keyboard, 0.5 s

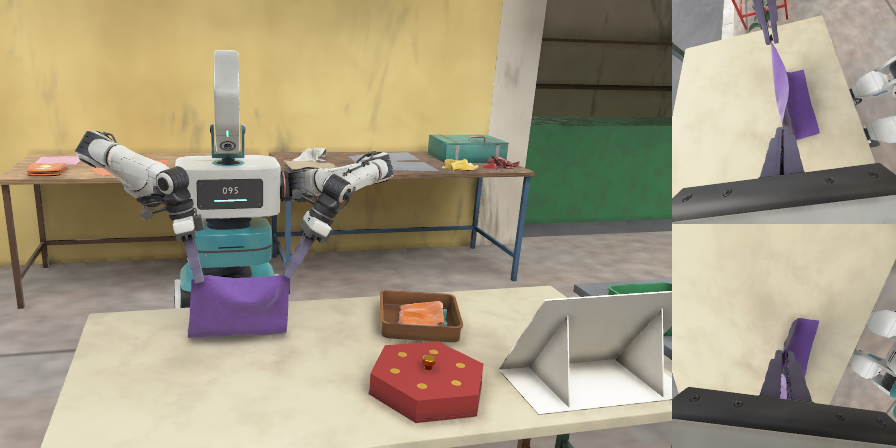R -334 614 1457, 22 98 -2, -22 7 97, 8. L -105 614 1508, -47 87 -17, -22 7 97, 2. Base. Camera 1606, 1 30 95, 100 -4 0

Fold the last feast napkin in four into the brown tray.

R> d6 f25 s27 x3 L> d7 f25 s28 x1
